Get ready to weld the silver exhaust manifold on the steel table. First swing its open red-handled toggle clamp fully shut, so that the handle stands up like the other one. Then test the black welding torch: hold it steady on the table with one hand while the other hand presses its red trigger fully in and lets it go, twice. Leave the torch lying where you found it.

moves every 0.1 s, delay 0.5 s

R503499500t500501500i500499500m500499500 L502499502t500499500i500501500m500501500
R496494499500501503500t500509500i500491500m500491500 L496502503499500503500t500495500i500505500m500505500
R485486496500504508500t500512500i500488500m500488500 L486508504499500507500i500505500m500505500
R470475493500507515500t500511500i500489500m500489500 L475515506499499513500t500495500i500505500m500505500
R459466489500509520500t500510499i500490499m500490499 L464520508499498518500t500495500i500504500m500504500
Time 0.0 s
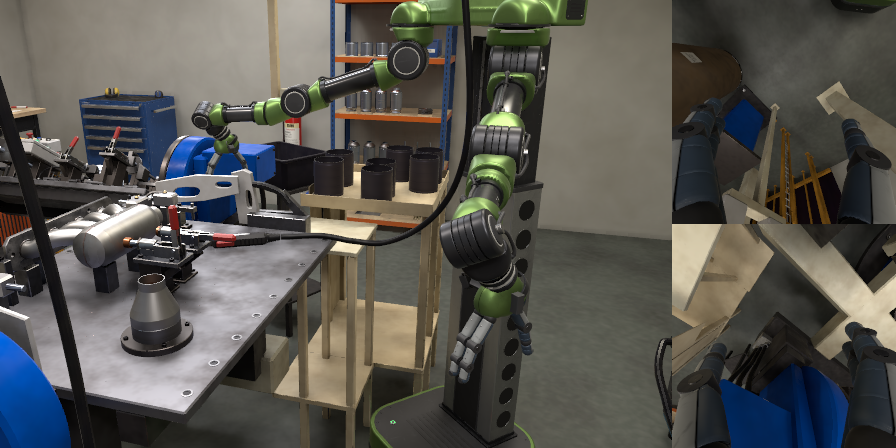C519 R398632753500600500413500451126t500425646i512574647m488574647e466561727 L565632456500600500587500549126t500575645i512426647m488426647e578560528

R453459487500511522500t500511500i500489500m500489500 L458523511499497522500t500495500i500505500m500505500
R452455485499512523500t500511500i500489500m500489500 L455523514500495524500t500496500i500504500m500504500
R453452484499513523500t500512500i500488500m500488500 L455521518502494524500t500496500i500504500m500504500
R456451482498514522500t500511500i500489500m500489500 L455518520504493523500t500496500i500504500m500504500
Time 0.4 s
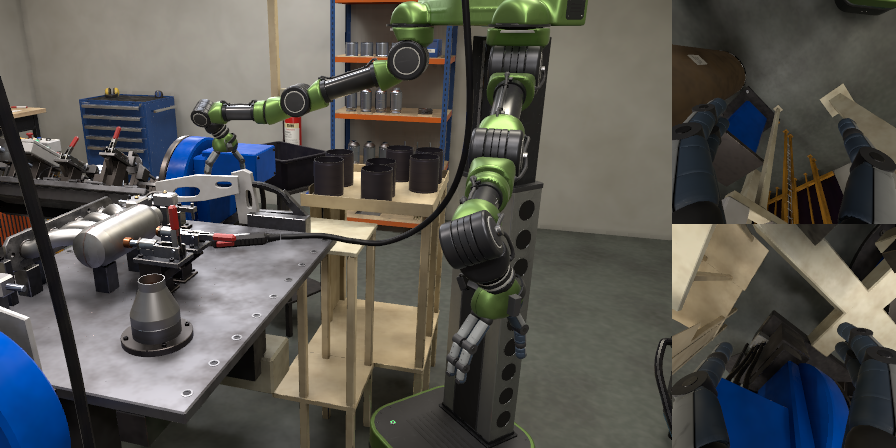C519 R393628752492600500411493454109t500436646i512562647m488562647e466560727 L561634457493600499587506549122t500570646i512431647m488431647e578562529

R458449478498515522500t500511500i500489500m500489500 L454514523506492521500t500496500i500504500m500504500
R461448474497517521500t500504500i500497500m500497500 L454511526508492519500t500496500i500504500m500504500
R466450468496518521500t500513498i500490499m500490499 L454508529510492518500t500496500i500504500m500504500
R470451461494520521500t500502500i500498500m500498500 L455505531511493517500t500496500i500504500m500504500
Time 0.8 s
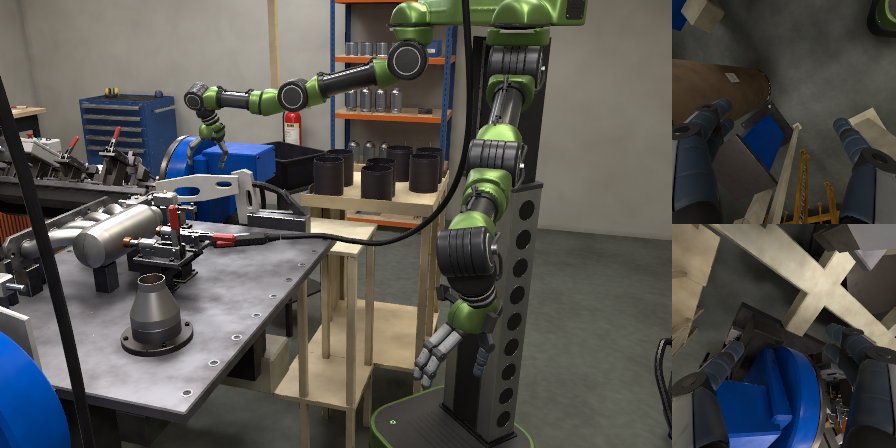C519 R378616748470595502410473465087t500447646i512551647m488551647e464556725 L547642460471596498581526553112t500565646i512436647m488436647e578568532

R478458454492521520500t500513498i500490499m500490499 L457502534513493517500t500496500i500504500m500504500
R486465448489522520500t500498500i500501500m500501500 L459500536514492517500t500496500i500504500m500504500
R497476443487523518500i500501500m500501500 L460498537515492517500t500496500i500504500m500504500
R508488439485522517500t500494501 L461497538515492517500t500496500i500504500m500504500
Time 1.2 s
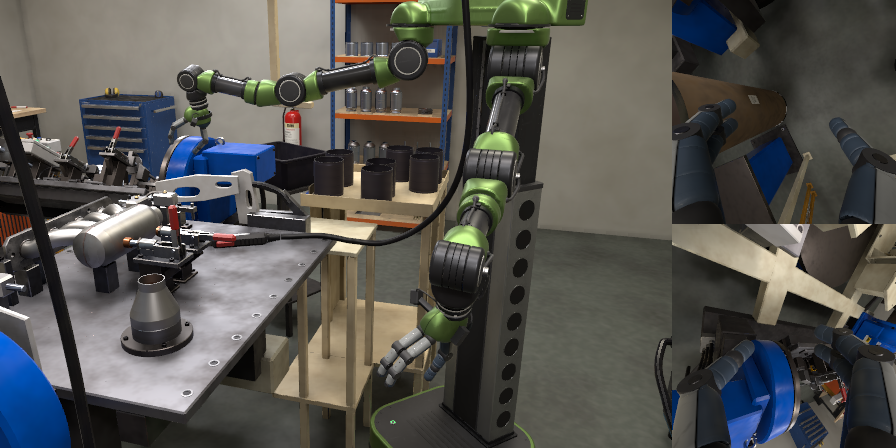C519 R360596739445583509417447485065t500459646i512541647m488541647e462550720 L528647468447585501566540563101t500559646i512441647m488441647e577574536

R520500438484521514500 L461495538515493517500t500496500i500505500m500505500
R529510439483520512500 L460495539514494516500t500496500i500505500m500505500
R536517442483518508500 L461494539514495514500t500496500i500505500m500505500
R541521446483516505500 L462494540514495513500t500496500i500505500m500505500
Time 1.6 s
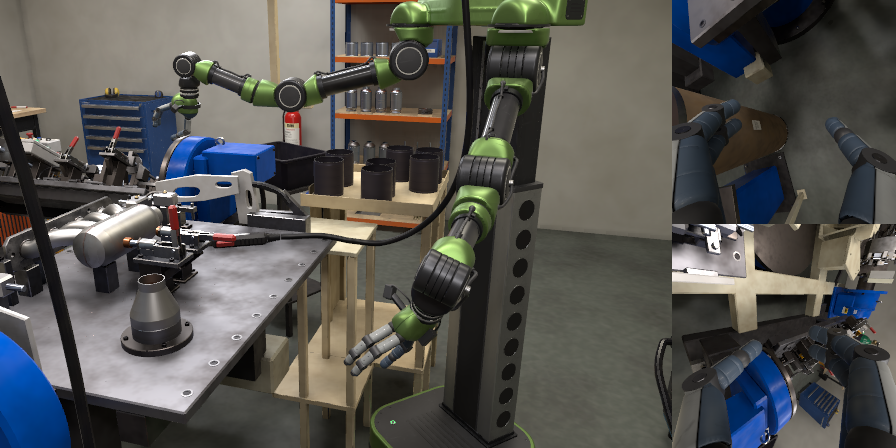C519 R354583721431570516431429513055t500464645i512536646m488536646e463557712 L512647480431572508552541575092t500555646i512446647m488446647e575579540

R545524450484514502500 L465491542515496513500t500496500i500505500m500505500
R548526454484513500500 L468490545517497513500t500496500i500505500m500505500
R550527457485513499500 L472487547517499512500t500495500i500505500m500505500
R552527460485512497500 L476485548516499511500t500495500i500505500m500505500
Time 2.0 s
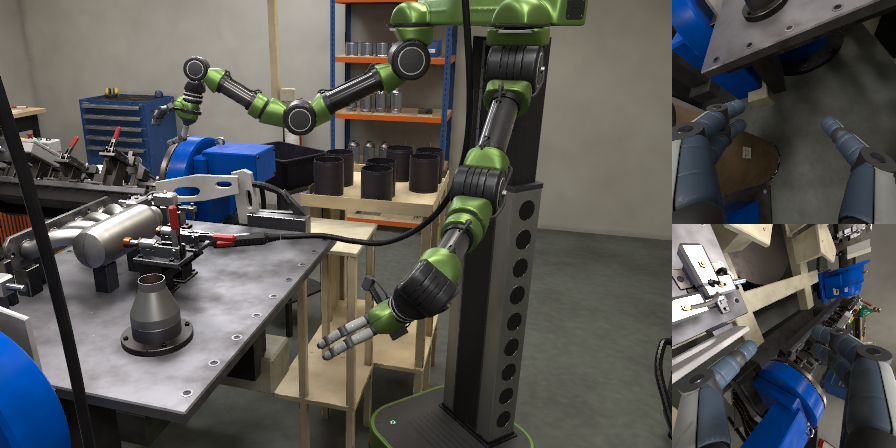C519 R362585700426563521448425542060t500461645i512538646m488538646e472575702 L497646492419557512538536585082t500550646i512451647m488451647e574586546

R553527461485511496500 L479484550515500510500t500495500i500505500m500505500
R554527463485510496500 L481484551513500509500t500495500i500505500m500505500
R555528465485510496500 L481485552511501508500t500495500i500505500m500505500
R556528466485510496500 L481486553509501506500t500495500i500505500m500505500
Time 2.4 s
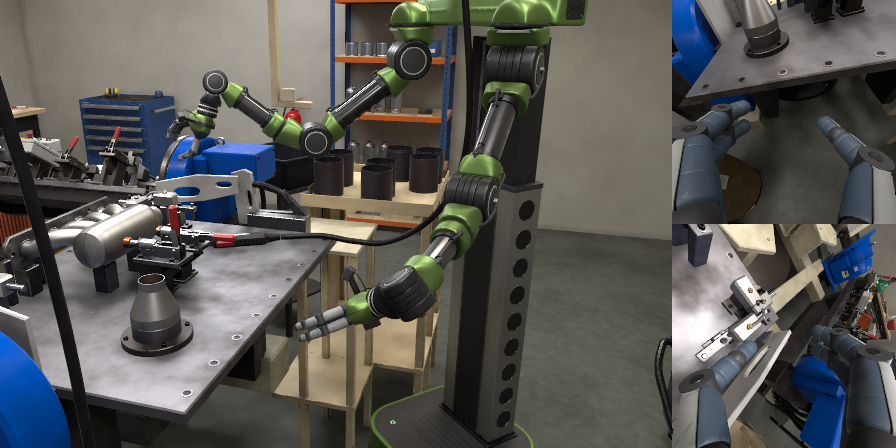C519 R376592685428566521457433561060t500461646i512538646m488538646e480587697 L486643505412544517531526592073t500546646i512456647m488456647e573591551

R556528467484509496500 L481487552507500505500t500495500i500505500m500505500
R556527467483509496500 L480488552506500503500t500495500i500505500m500505500
R557527468483509496500 L481488552505500502500t500495500i500505500m500505500
R558527469483509496500 L481488553504500502500t500495500i500505500m500505500
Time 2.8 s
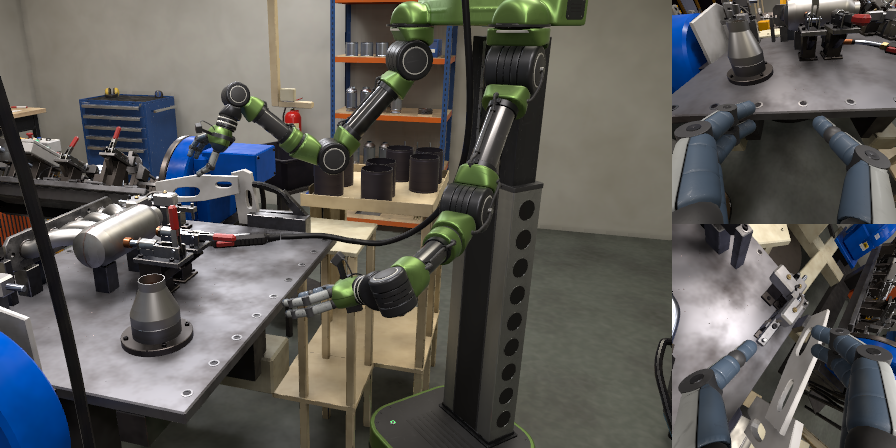C519 R394602672433572519464447577060t500461646i512538646m488538646e493599694 L478638522407530523528513595062t500540646i512462647m488462647e573599561

R558527469483509495500 L482488553504500501500t500495500i500505500m500505500
R558527470483509494500 L483488554t500494500i500505500m500505500
R554525473484508493500 L485489550503500500500t500494500i500505500m500505500
R548521477486507494500 L488490544503500501500t500494500i500505500m500505500
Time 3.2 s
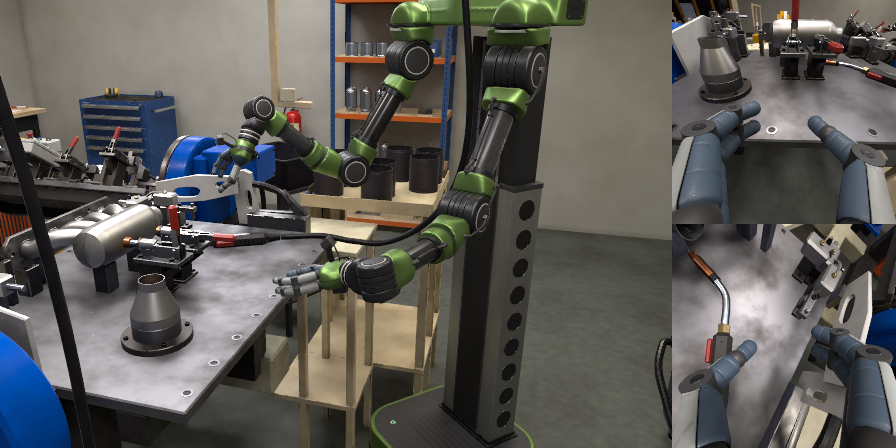C519 R416613659439579511473467590060t500461646i512538646m488538646e512611694 L470633541406523526528506596049t500534646i512468647m488468647e574608575

R539516482488505495500 L492491534t500494500i500505500m500505500
R529512487491504496500 L494493526502500500500t500494500i500505500m500505500
R519507492 L497496517t500494500i500505500m500505500
R510503496497501498500 Lt500494500i500505500m500505500
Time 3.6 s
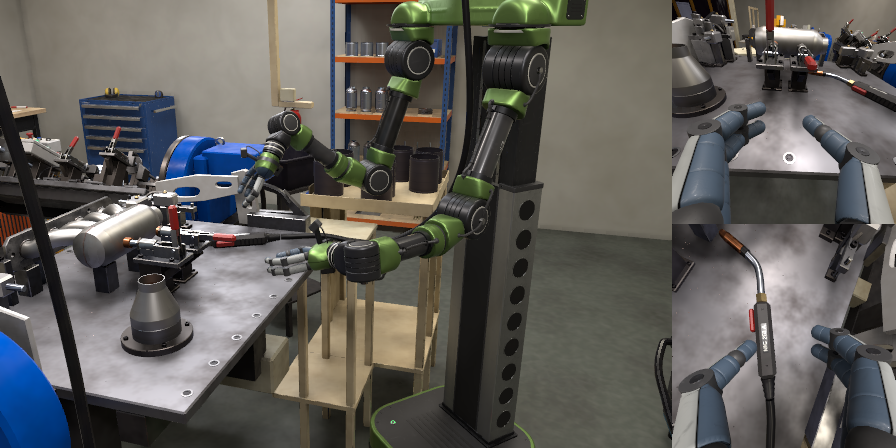C519 R436623648445584501481487597060t500461646i512538646m488538646e530618697 L463629559406522526527503596037t500528646i512473647m488473647e576612585

R504501499499500499500 Lt500494500i500505500m500505500
Lt500494500i500505500m500505500
Lt500494500i500505500m500505500
Lt500494500i500505500m500505500
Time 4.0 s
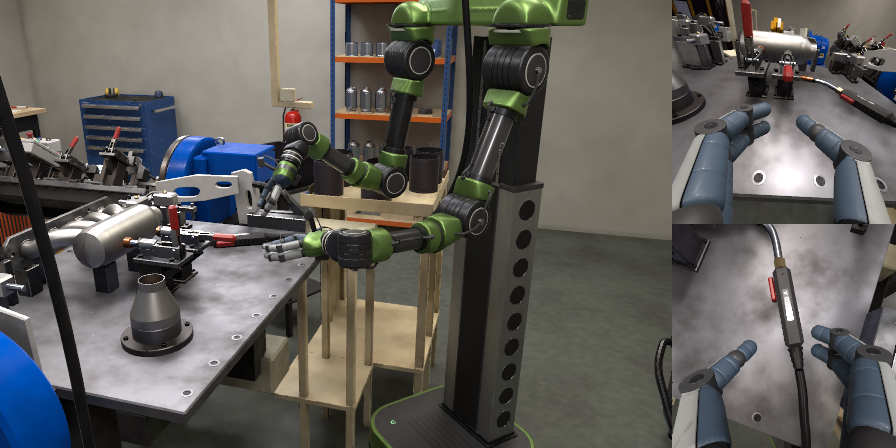C519 R446627643450586495486498599060t500461646i512538646m488538646e538620700 L461627569406521526527500596026t500521646i512478647m488478647e577614589

Lt500494500i500506500m500506500
Lt500494500i500506500m500506500
R502499501 L501498501t500495500i500506500m500506500
L502498501i500506500m500506500
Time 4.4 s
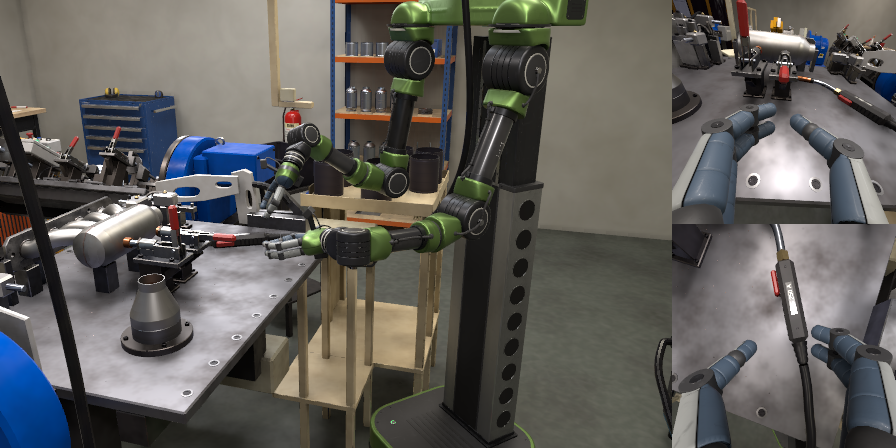C519 R448628642451587493487500599060t500461646i512538646m488538646e539620701 L460627570406521527527500596014t500514646i512484647m488484647e577614590

R502499501 Lt500498499i500502499m500502499
Lt500491496i500507497m500507497
Lt500485492i500511494m500511494
Lt500476485i500520490m500520490
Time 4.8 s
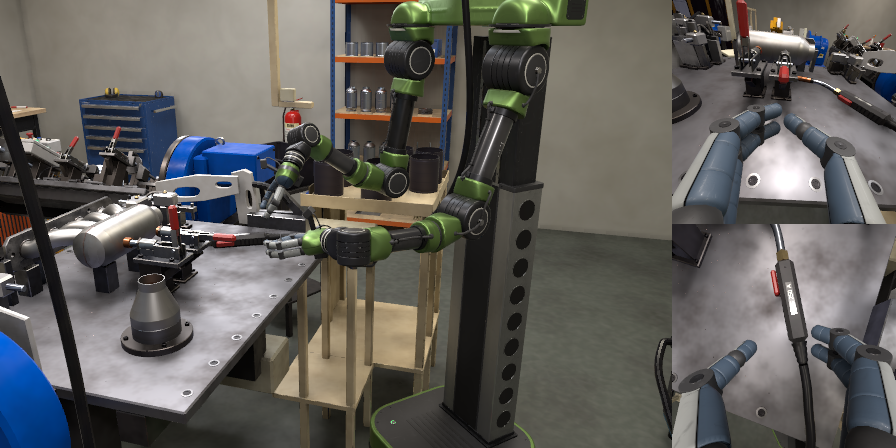C519 R448628642451587493486500599060t500461646i512538646m488538646e540620701 L460627570406521527527500596000t500507646i512491647m488491647e577614590

Lt500484490i500514493m500514493
L499500502t500491495i500508497m500508497
L491503504t500499499i500502499m500502499
L481507508500500501500t500502501i500498501m500498501
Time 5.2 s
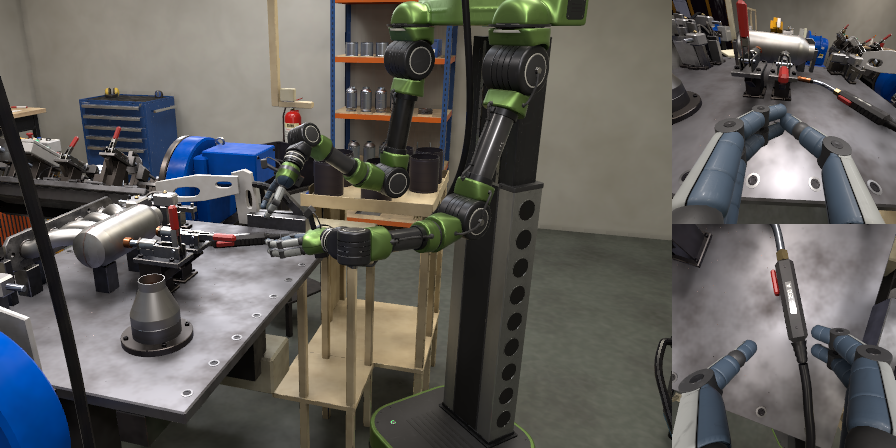C519 R448628643451587493486500599060t500461646i512538646m488538646e540620701 L460627570406521527527500596000t500502644i512495646m488495646e578614590

L470512511t500502500
L464516514t500501500
L462517515
L464515514
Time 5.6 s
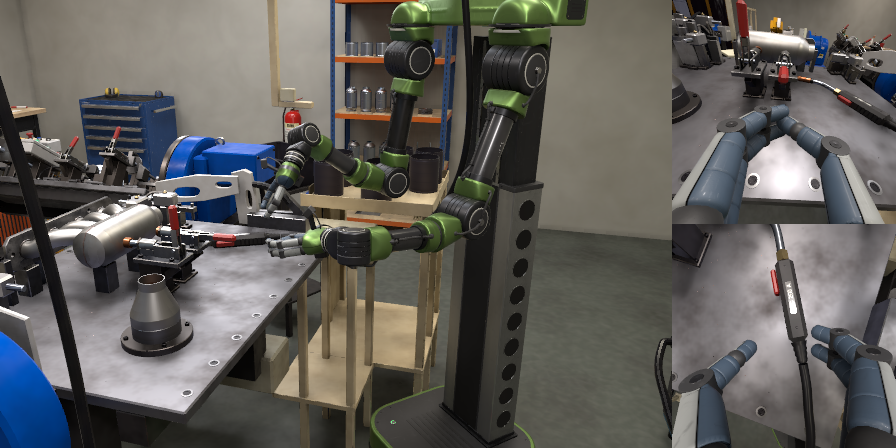C519 R448628643451587494486500599060t500461646i512538646m488538646e540620701 L460627570406521527527500596000t500501643i512496645m488496645e578614590

L467507512
L471499511
L479489508
L486480505499500499500
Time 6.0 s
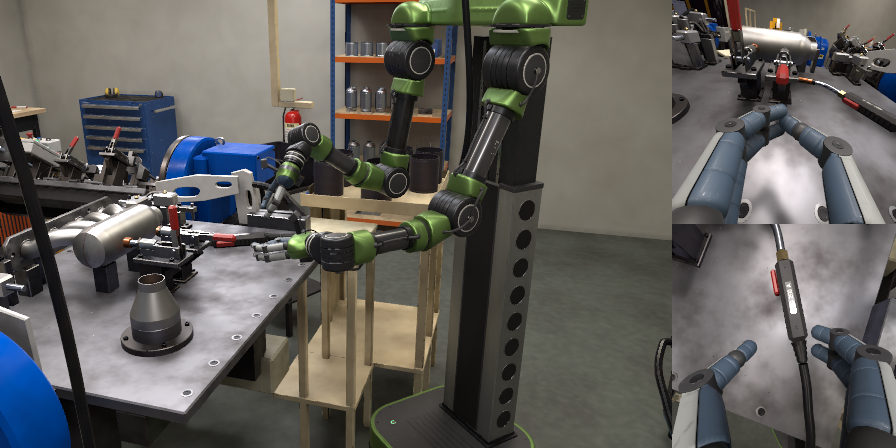C519 R448628643451587494486500599060t500461646i512538646m488538646e540620701 L450631574406520527527500596000t500503644i512495646m488495646e571611589

L493472503499500497500t500499500
L497467502499500496500t500498500
L496463503498500496500t500499500
L493463504498500496500
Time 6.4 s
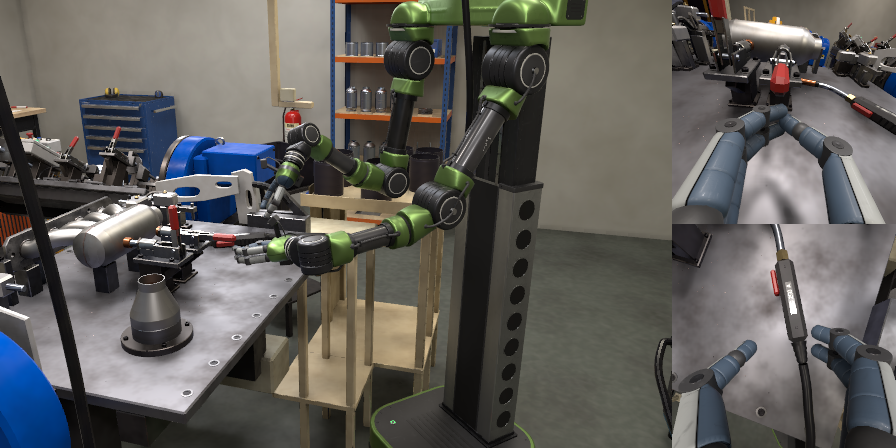C519 R448628643451587494486500599060t500461646i512538646m488538646e540620701 L437633578406520527527500596000t500503644i512495646m488495646e560605586

L489464505498500496500i500501500m500501500
L486467505499500496500
L484471505499500497500
L483475506499500497500
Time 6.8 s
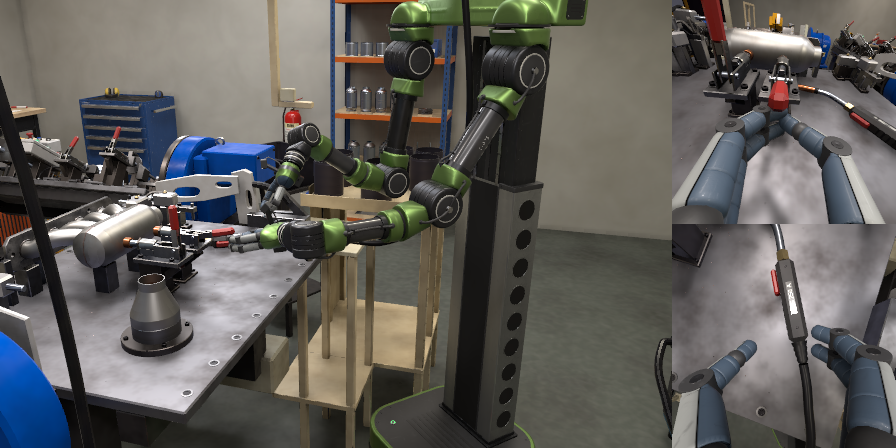C519 R448628642451587494486500599060t500461646i512538646m488538646e540620701 L435624578407525526527500596000t500503644i512495646m488495646e559605587

L482479507499500497500
L482483507499500497500
L482487507499500497500
L482489507499500498500
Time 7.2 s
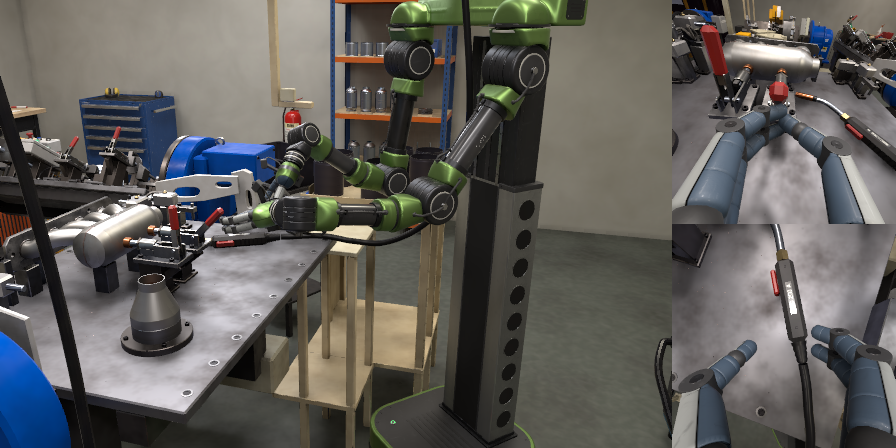C519 R448628643451587494486500599060t500461646i512538646m488538646e540620701 L430614579408530526527500596000t500503644i512495646m488495646e555602586

L483490507499500498500
L482490508i500498501
L480490510499500500500
L479490511499500500500t500499499
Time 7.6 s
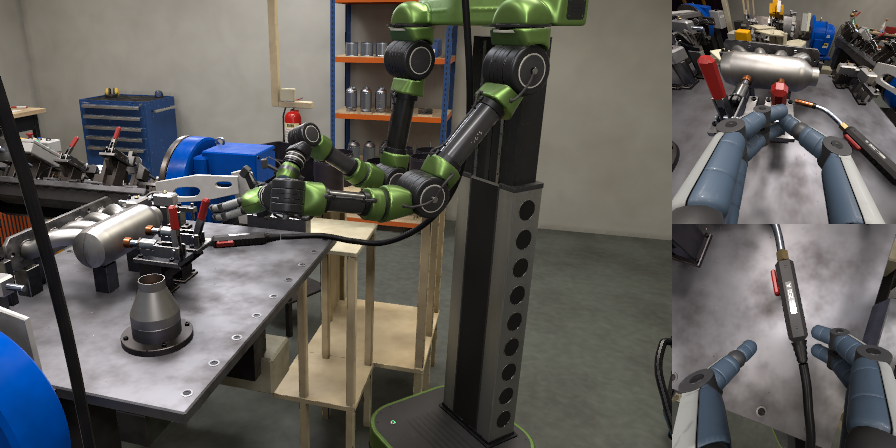C519 R448628643451587494486500599060t500461646i512538646m488538646e540620701 L425608581409534525527500596000t500503644i512496646m488495646e550598586

hold
hold
R501500500
L498501503i500497503
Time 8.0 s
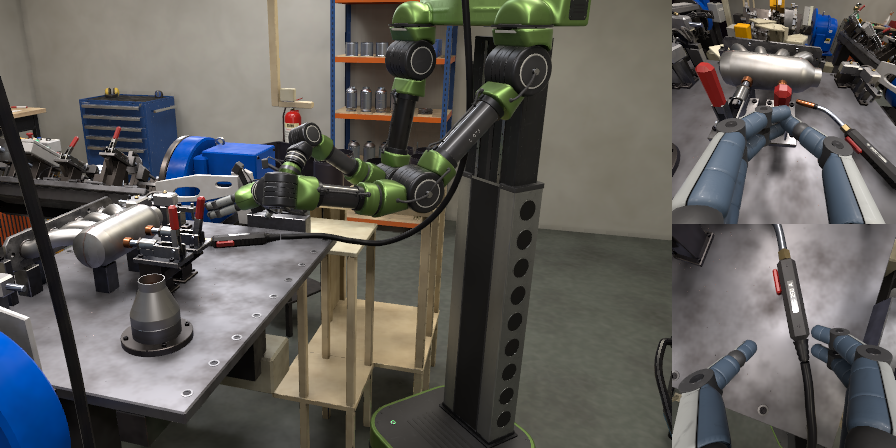C519 R449627642450587494486499599060t500461646i512538646m488538646e540620701 L422607581410537525527499596000t500504644i512498643m488495646e545594585

Lt500499500
Lt500499500
R496504502500499500500 L505501501t500500499
R491510504500498500500 L517501497t500500499i500496502
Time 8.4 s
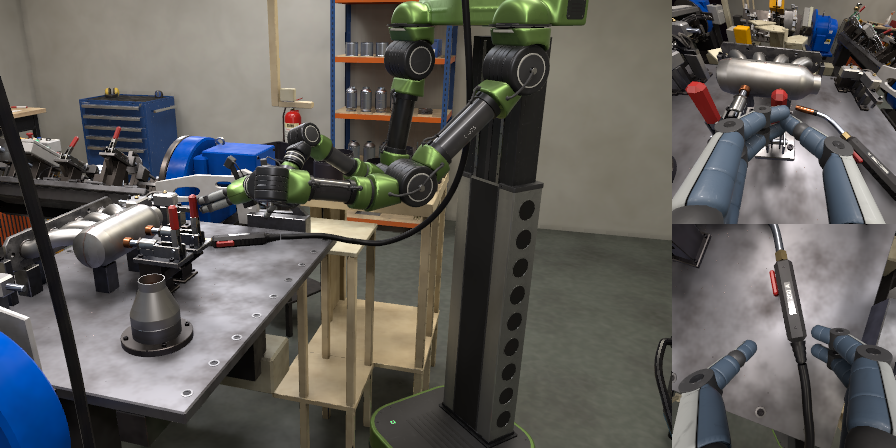C519 R448628643451587494487500599060t500461646i512538646m488538646e540620701 L418605583410537525527500596000t500504644i512497643m488495646e543591585

R485518506499496500500 L525506499502499497500
R481524507499495500500 L527512505507497493500
R479528508499494500500 L521517513511495489500
R478530508500494501500 L511519520513493487500t500499500
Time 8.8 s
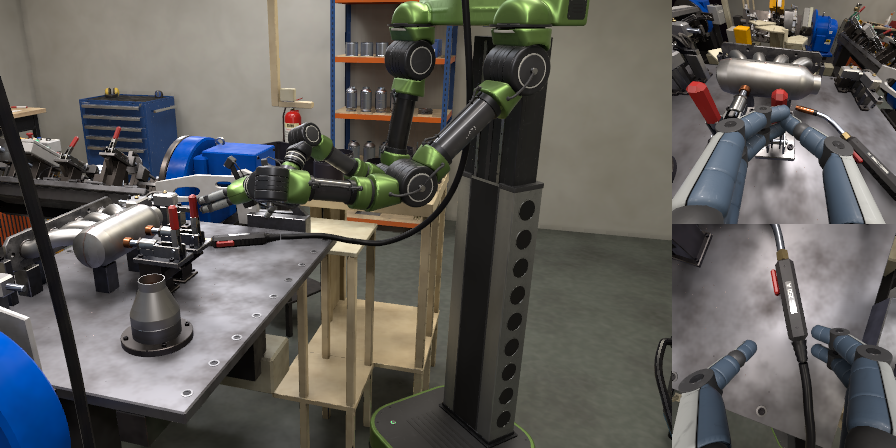C519 R448628642451587494486500599060t500461646i512538646m488538646e540620701 L418605583410536525527500596000t500504644i512497644m488495646e543591585

R479529505500495501500 L503521524514492486500i500501500
R482525502t500501500i500499500m500499500 L497522527514491485500
R487521500 L495522527515491485500
R491516499t500509498i500493499m500493499 L495521528515490485500t500499500
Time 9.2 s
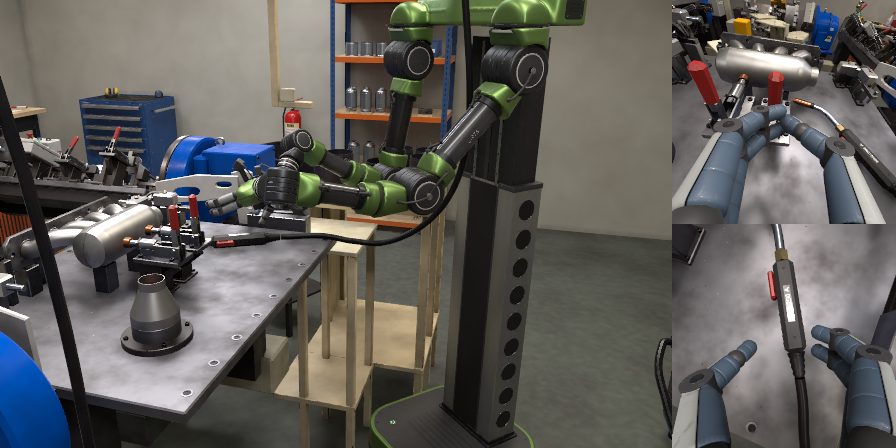C519 R442635644451587490481500598060t500461646i512538646m488538646e538620701 L425608584412541525524492597000t500505643i512494646m488496646e549598587

R495512499t500504500i500496500m500496500 L496520527515490485500
R497507499t500509499i500493500m500493500 L496520527514490485500i500501500
R499504499t500514497i500488498m500488498 L496520527514490485500t500499500
Rt500504500i500496500m500496500 L495520527514490486500
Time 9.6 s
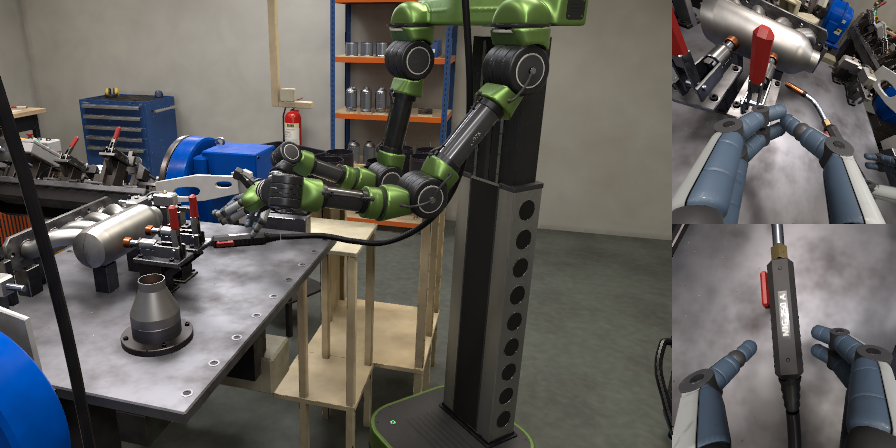C519 R435645645451586488477500597059t500461646i512537646m488537646e535620701 L425616593418552524511473596000t500504644i512494646m488496646e550600592

Rt500503501i500496500m500496500 L495520527514490486500i500502500
Rt500498502i500501501m500501501 L496520526514490486500
Rt500510498i500492499m500492499 L497520526514490485500
R501499500t500521493i500484496m500484496 L497519525514490485500i500502499m500501499
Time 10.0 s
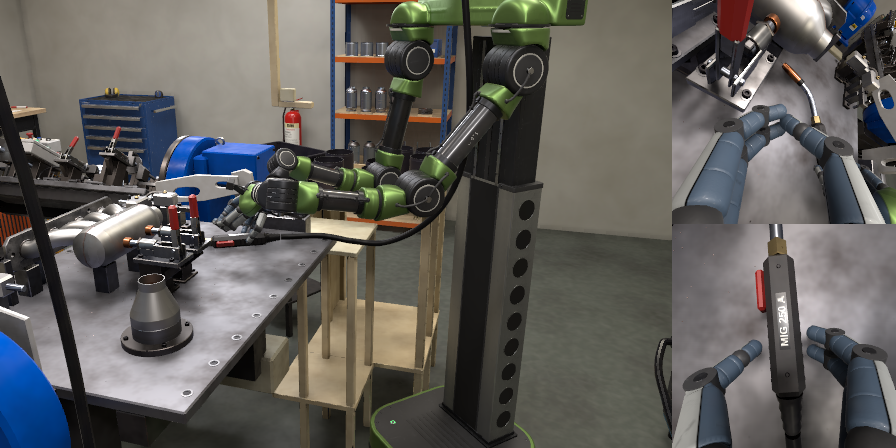C519 R433648645451586488477500597042t500471644i512530646m488530646e534619701 L423623602425562524493456590000t500504644i512494646m488496646e550601596

Rt500526489i500479493m500479493 L498518524513491486500
Rt500523490 L498516521511491488500
R501500500t500524490i500479493m500479493 L499513518509493490500
R501501500 L500510514507494492500
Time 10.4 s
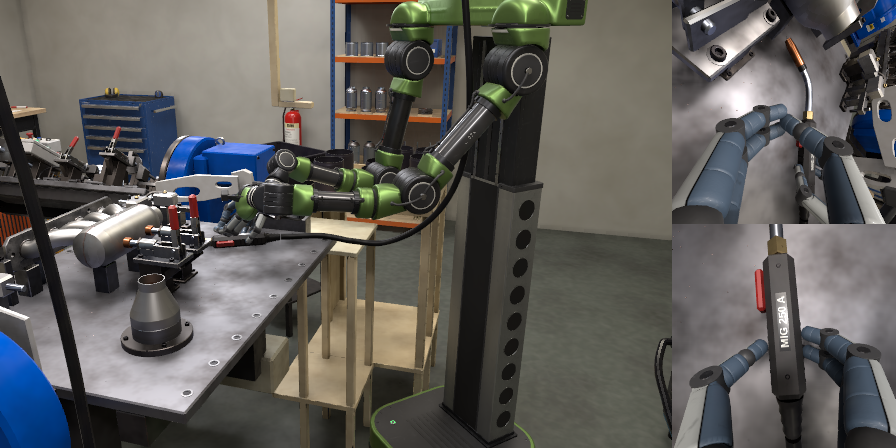C519 R433649645451586488477500597037t500473645i512527646m488527646e534619701 L421630610432569527477445580000t500504644i512495646m488495646e548600599

R501503500 L501507511506495494500
R501505500 L501505508504496496500
R501506500 L500503505
L500501502501499499500
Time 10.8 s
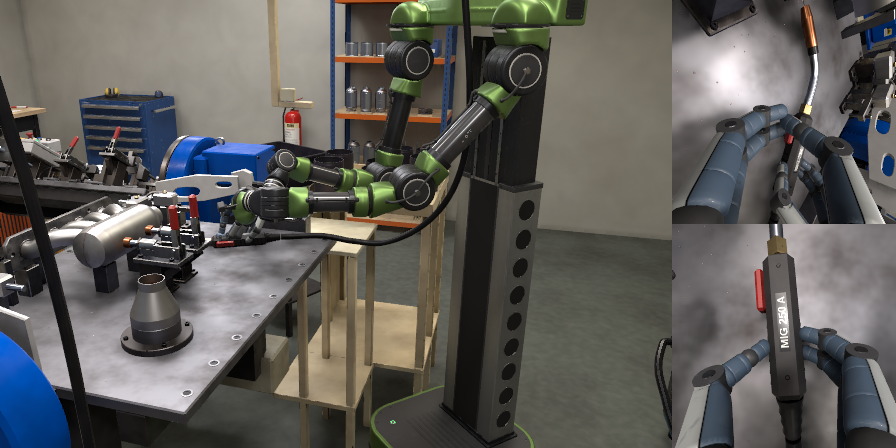C519 R433649645451586488477500597030t500478644i512525646m488525646e534619701 L420637619442575531457439567000t500504644i512495646m488496646e546599603

hold
hold
hold
hold
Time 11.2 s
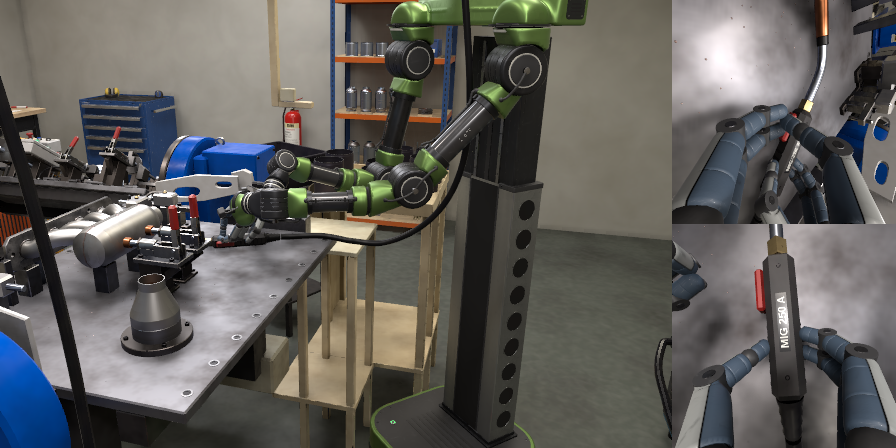C519 R433649645451586488477500597030t500478644i512525646m488525646e534619701 L420640622444576533451438561000t500504644i512495646m488496646e545598604

hold
L501500499
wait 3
L499508504
L498515508
L497521512501500499500
L497522514
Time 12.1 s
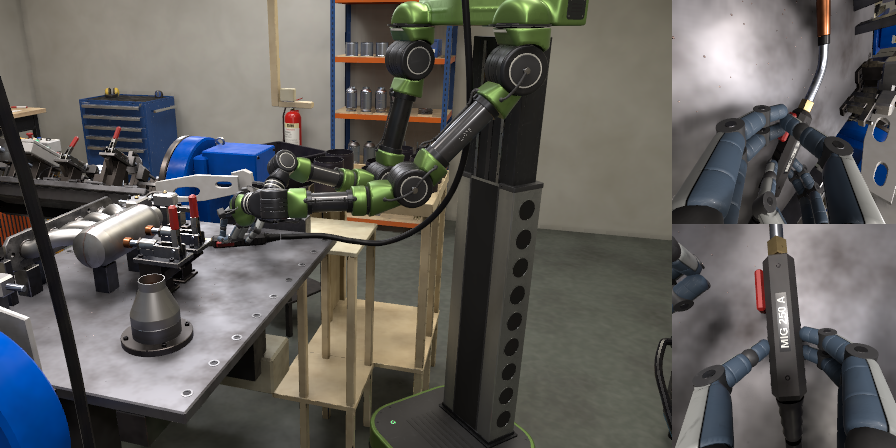C519 R433649645450586488477500597030t500478644i512525646m488525646e534619701 L420640622445577533450438561000t500504644i512495646m488496646e545598604

L496516515
L497509516
L497503515
L498501514
L498500512
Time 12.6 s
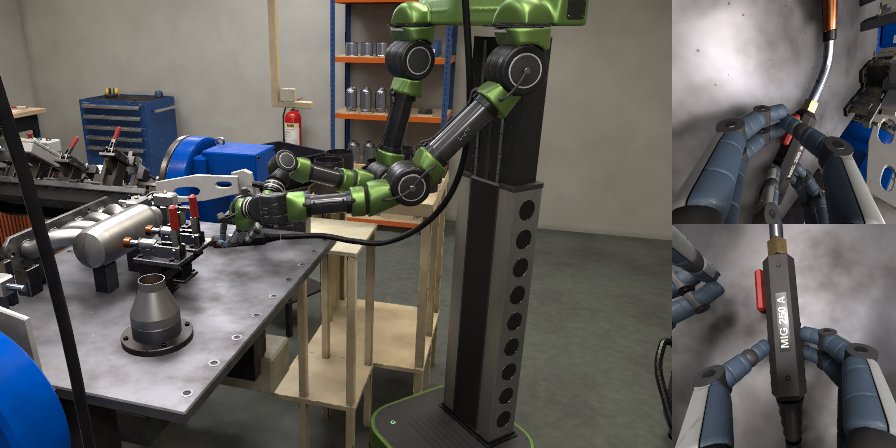C519 R433649645450586488477500597030t500478644i512525646m488525646e534619701 L419645625445577533450438560000t500504644i512495646m488496646e542596605

L499500510t500499500
L500500507500501500500t500491495i500508496m500508496
Lt500481489i500516492m500515492
Lt500486492i500513494m500513494
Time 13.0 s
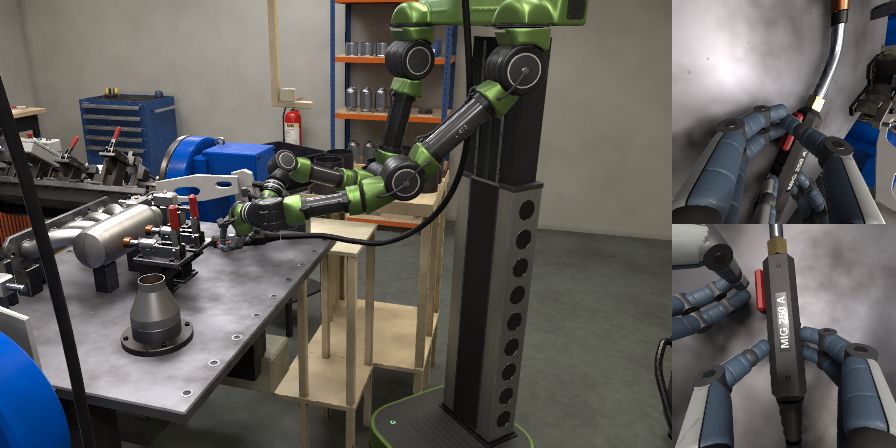C519 R433649645450586488477500597030t500478644i512525646m488525646e534619701 L417649630445577534450438560000t500504644i512495646m488496646e540593607

L501500504t500491496i500508496m500509496
R502505499500499499500 Lt500496499i500505498m500506498
Lt500499501i500502500m500503500
Li500502499m500503499
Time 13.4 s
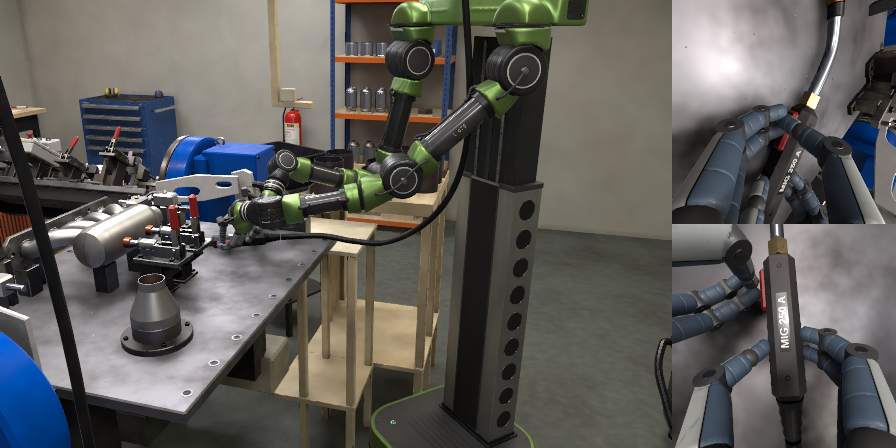C519 R433649645450586488477500597030t500478644i512525646m488525646e534619701 L417649632445577533450438560000t500502643i512495646m488495646e539593608

L502500500
L503500494
R501505500 L504500489
L505500487
L504500489t500500499i500503499
Lt500499499
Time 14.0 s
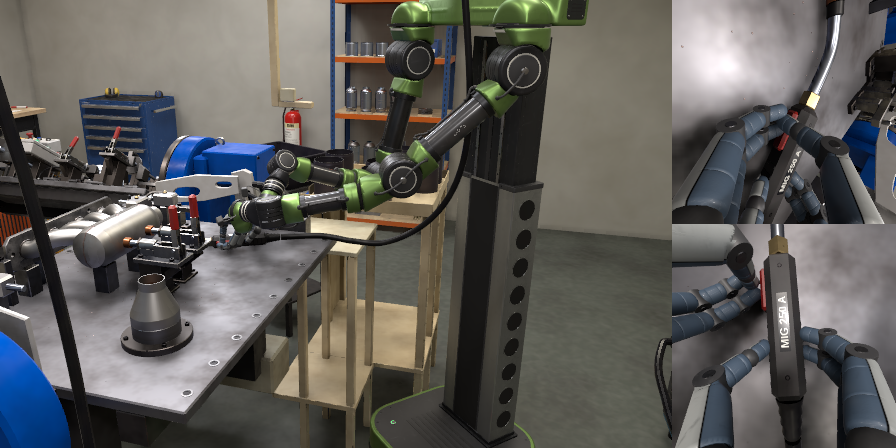C519 R433649645451586488477500597030t500478644i512525646m488525646e534619701 L416649632445577533450438561000t500501644i512494646m488494646e539593608

L501499501t500498498i500504498m500505498
L499499509t500496498i500505498m500505498
L498499513t500495498i500506498m500506498
L497499514t500494497i500506497m500506497
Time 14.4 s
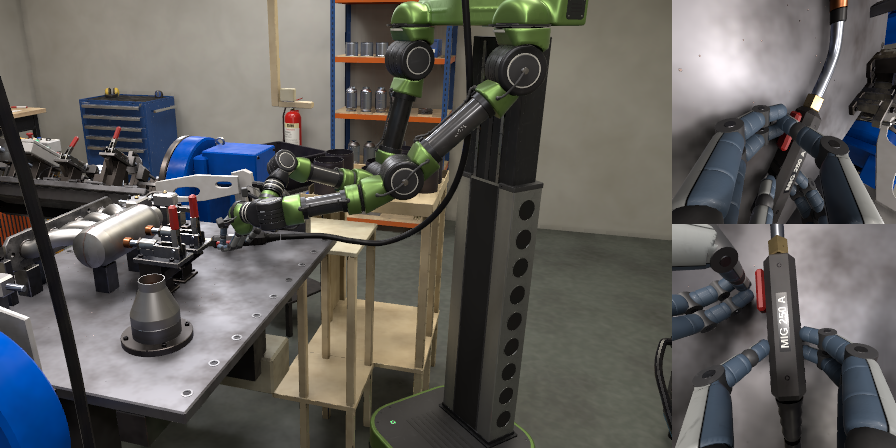C519 R433649645451586488477500597030t500478644i512525646m488525646e534619701 L417649629445577534450438561000t500501644i512494646m488494646e540593607

L499500510t500496498i500504498m500504498
Lt500500501i500501500m500501500
Lt500500501i500501500m500501500
Li500501500
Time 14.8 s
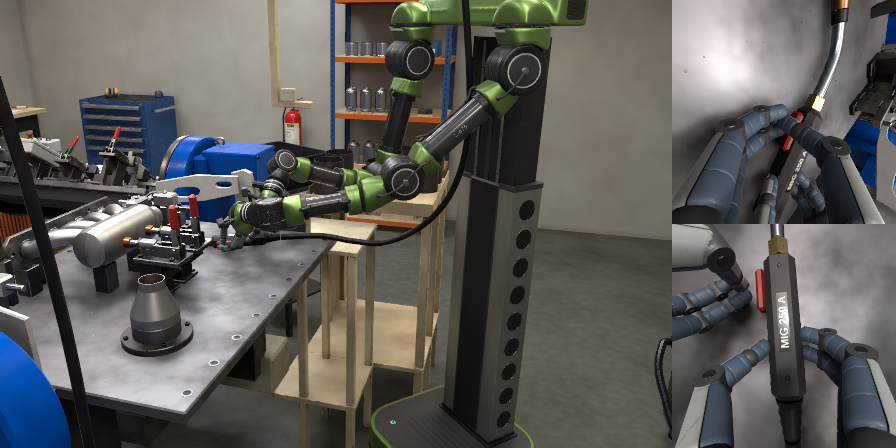C519 R433649645451586488477500597030t500478644i512525646m488525646e534619701 L417649630445577534450438561000t500501643i512495646m488495646e540594606

Lt500498499i500503498m500504498
Li500504498
L501500502
L502500498
L503500492
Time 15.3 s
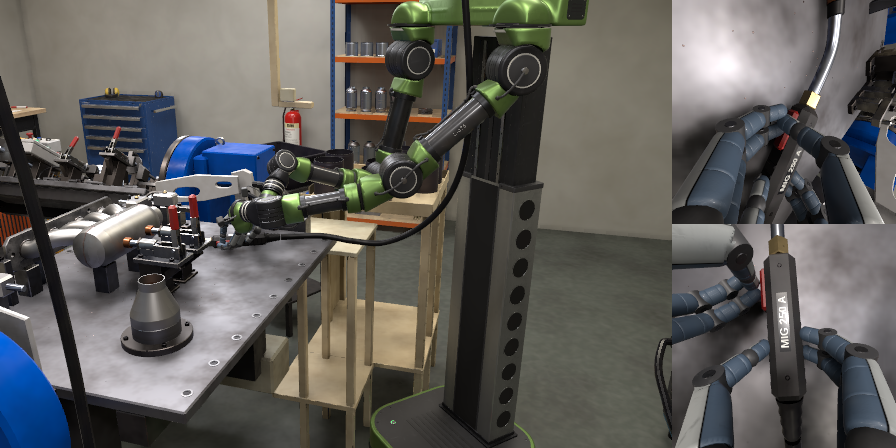C519 R433649645451586488477500597030t500478644i512525646m488525646e534619701 L417649632445577533450438561000t500501644i512494647m488493647e539593608

L505499483
L507496477
L510489470498499501500m500504499
L514480467497498503500t500499499
R502502500 L519473460496496503500t500515505i500487504m500488504
R502498500t500517494i500483495m500484495 L523470455496495503500t500541509i500466507m500466507
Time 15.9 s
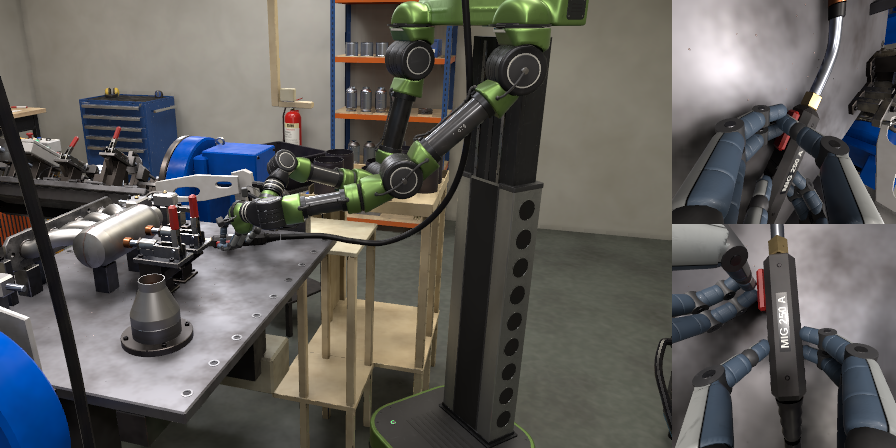C519 R433649645451586488477500597030t500478644i512525646m488525646e534619701 L417649630445577534450438561000t500501644i512494646m488494646e539593607

Rt500506499i500494499m500494499 L525470449498493502500t500563504i500443503m500442503
Rt500499500i500501500m500501500 L525472446500493502500t500555499m500452500
Rt500498500i500502500m500502500 L525474444502492501500t500539493i500460494m500460494
Rt500497500i500503500m500503500 L525477443503492501500m500479494
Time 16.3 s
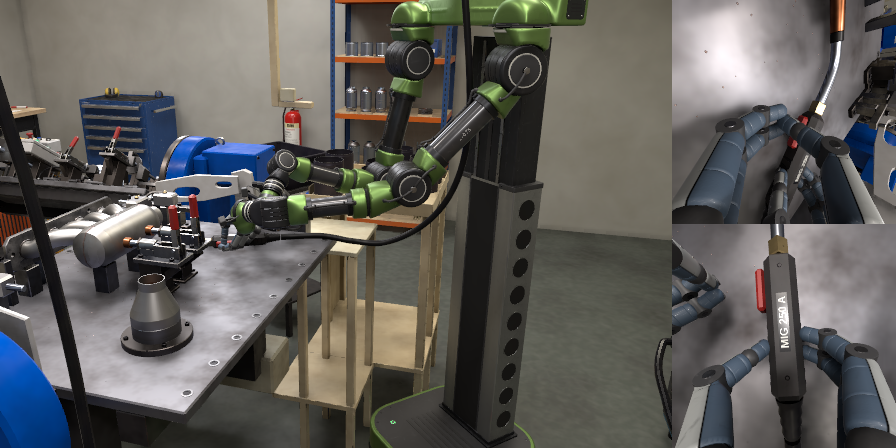C519 R433649645451586488477500597030t500478644i512525646m488525646e534619701 L420645621444576531451438561000t500502644i512495646m488495646e544597604

Rt500497500i500504500m500504500 L524478442503491500500m500488496
R501499500t500488500i500512500m500512500 L523479441503491500500
Rt500488501i500510500m500510500 L523479442502491500500
R502497500t500490501 L524480442502491500500i500499499
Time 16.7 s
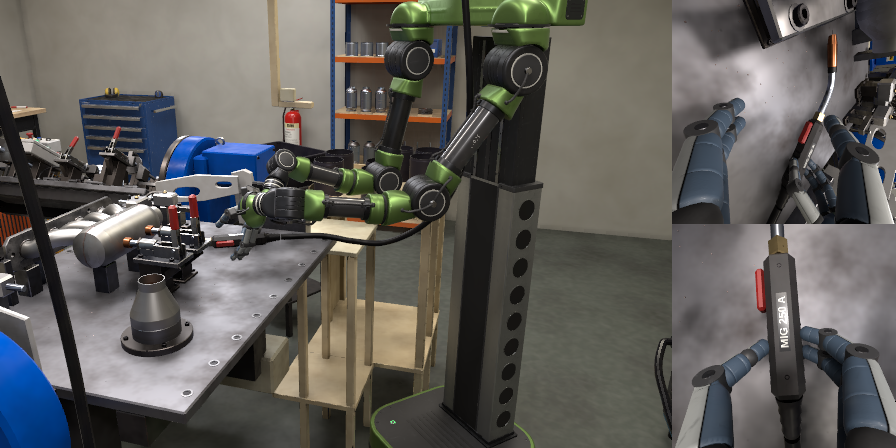C519 R433649645451587488476500597033t500476644i512526646m488526646e534619701 L428635604440576525448438559102t500562650i512443651m488442652e555605600

R507488501t500495501 L525479443501491499500t500501500
R514477503 L526478443500491499500
R521463505 L526478444499491499500
R527454506t500495500i500504501m500504501 L527478445499490499500
